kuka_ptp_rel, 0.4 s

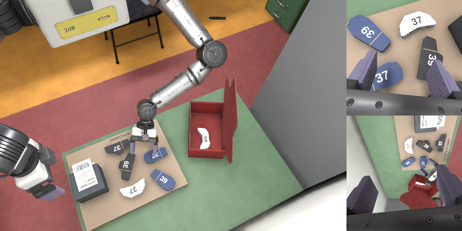R joints 97 44 -83 92 96 -98 136, 569 -240 501, 5 6 -100, -100 -6 -5, 94. L joints 53 27 -99 103 3 -51 -105, 477 7 128, 62 -40 -68, -54 -84 0, 79. Torso joints 544. Base. Camera 840 -42 1108, -41 21 -89, 44 90 0

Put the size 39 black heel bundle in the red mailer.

R: PTP_REL {A1 -0.02, A2 -0.02, A3 0.00, A4 0.04, A5 0.02, A6 0.03, A7 0.07}
L: PTP_REL {A1 -1.65, A2 -8.90, A3 -0.40, A4 -6.72, A5 -1.65, A6 0.17, A7 -0.18}
